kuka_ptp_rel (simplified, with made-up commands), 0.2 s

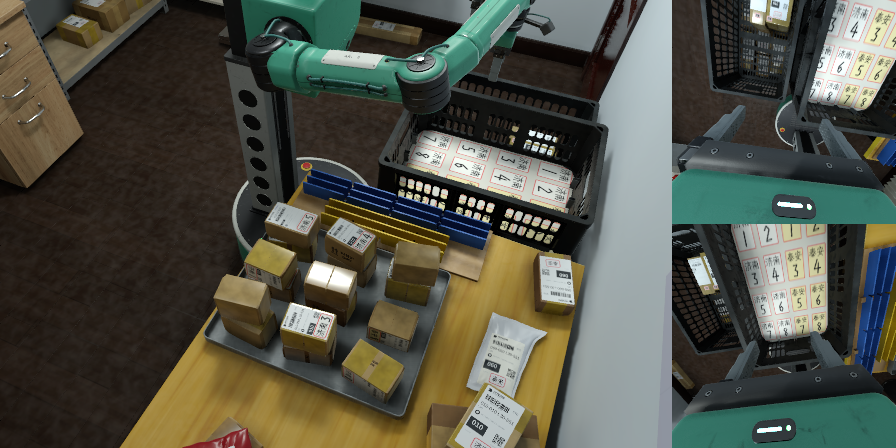R joints 103 11 -87 85 -77 97 -105, 573 42 1063, 0 0 -100, 0 -100 0, 77. L joints 83 59 -60 122 99 -112 64, 466 286 1045, 0 0 -100, -1 -100 0, 110. Torso joints 574. Base. Camera 641 -1207 1916, -24 57 -79, 92 38 0

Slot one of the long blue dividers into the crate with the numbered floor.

R: PTP_REL {A1 -0.64, A2 4.49, A3 0.03, A4 5.96, A5 -0.19, A6 -0.41, A7 1.37}
R: GRIP(45.9)
L: PTP_REL {A1 0.02, A2 -0.08, A3 -0.02, A4 -0.04, A5 -0.01, A6 -0.03, A7 0.04}
